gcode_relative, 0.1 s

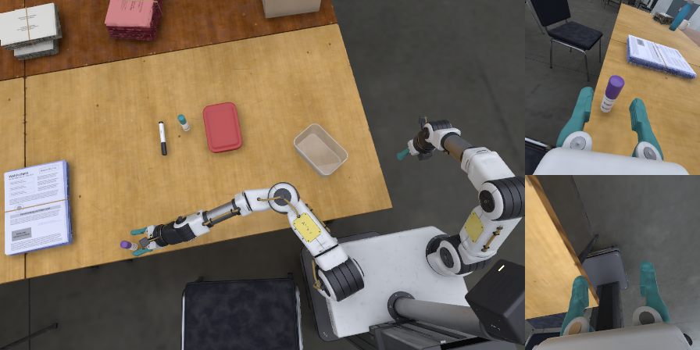R 411 -190 85, 0 0 -100, 0 -100 0, 72. L 287 777 91, -1 93 -37, 100 1 0, 52. Camera 93 380 1264, 28 -4 -96, -19 -98 -2

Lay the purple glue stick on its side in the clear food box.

T2 G91 G1 X0.0 Y8.3 Z-3.5
